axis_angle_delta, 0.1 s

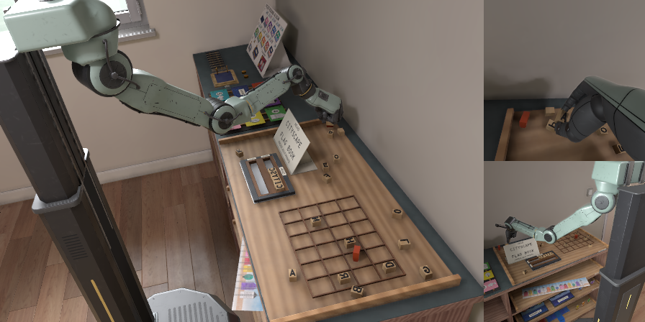R 787 319 935, 14 22 -97, 84 -54 0, 11, tips 20 35 148, 21 77 149, 8 52 85, -13 49 75. Base. Camera 280 -1024 1802, 9 81 -58, 98 -19 -12

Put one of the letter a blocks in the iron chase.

position: -1.6 -0.7 4.3; rotation: -0.43 0.23 0.87 2.3; gripper: 0.0; thumb: 0.1 1.1 -0.2; index: 0.1 -1.0 -0.2; middle: 0.0 0.0 -0.4; ring: 0.0 -0.1 -0.2
base: 0.0 0.0 0.0
